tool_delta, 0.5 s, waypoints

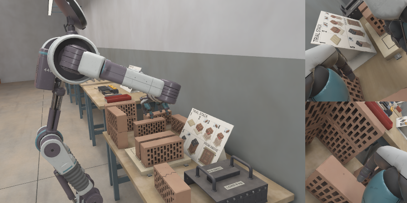R -58 558 1755, 16 98 10, -49 -1 87, 51, tips 22 9 153, 21 107 155, 8 54 93. L 64 559 1824, 18 98 9, -49 1 87, 52, tips 21 -8 153, 22 -107 154, 9 -55 93. Base. Camera 752, -1 25 97, 100 5 0

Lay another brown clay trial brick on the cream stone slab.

R403656529498499495500t499500501i500500500m500500500 L402665526498499494501t500501500i500500500m500500500 B500500500
